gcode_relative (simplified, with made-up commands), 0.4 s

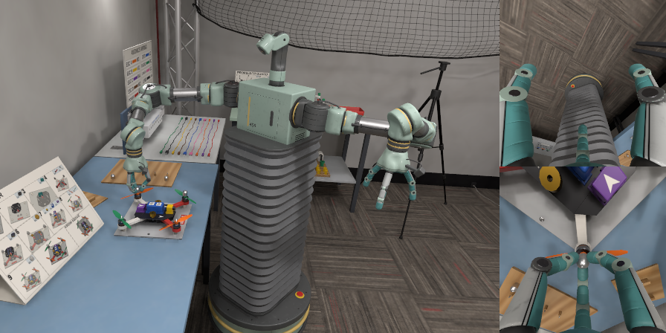R 498 -316 81, -1 0 -100, 77 -64 -1, 14, tips 0 -15 147, 13 8 147, -13 8 147. L 204 579 304, 0 0 -100, 99 15 0, 142, tips 0 82 147, 71 -41 147, -71 -41 147. Base. Camera 1245 873 810, -71 -57 -41, -65 76 6

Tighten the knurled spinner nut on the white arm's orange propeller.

T1 G91 G1 X0.0 Y0.0 Z0.0 A-0.2 B-0.4 C-51.4 S0.0
T1 M100 (thumb) 0.0 1.1 -0.8
T1 M100 (index) -3.0 -1.2 -2.4
T1 M100 (middle) 1.7 -0.5 -0.9
